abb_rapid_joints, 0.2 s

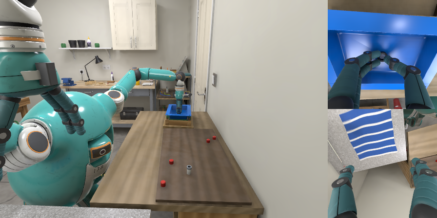R joints 49 140 1 102 -36 107 113, 300 -366 311, 0 0 -100, 0 100 0, 126, tips 0 -75 146, 12 74 147, -12 74 147. L joints 90 120 -74 96 -68 85 -83, 370 565 73, 0 -3 -100, 13 -99 3, 6, tips 0 12 143, 12 -12 145, -12 -12 145. Torso joints 419. Base. Camera 557 -568 454, -24 92 -30, 97 25 0
T_ROB_R: MoveAbsJ [49.4,139.9,1.0,101.9,-36.3,106.6,113.1], vmax, fine, tool0;
T_ROB_R: g_MoveTo 126.1;
T_ROB_R: Set_thumb [0.0,-74.9,145.6];
T_ROB_R: Set_index [11.5,73.6,146.7];
T_ROB_R: Set_middle [-11.5,73.6,146.7];
T_ROB_L: MoveAbsJ [90.3,119.7,-73.7,96.5,-68.4,85.5,-83.1], vmax, fine, tool0;
T_ROB_L: g_MoveTo 6.2;
T_ROB_L: Set_thumb [0.0,11.6,143.2];
T_ROB_L: Set_index [11.5,-11.6,145.0];
T_ROB_L: Set_middle [-11.5,-11.7,145.1];
Set_torso [418.7];
Set_base [0.0,0.0,0.0];

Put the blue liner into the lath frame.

T_ROB_L: MoveAbsJ [90.0,119.7,-74.0,96.6,-68.4,84.9,-83.1], vmax, fine, tool0;
T_ROB_L: g_MoveTo 0.0;
T_ROB_L: Set_thumb [0.0,-4.5,134.2];
T_ROB_L: Set_index [11.5,1.4,139.1];
T_ROB_L: Set_middle [-11.5,0.5,139.9];
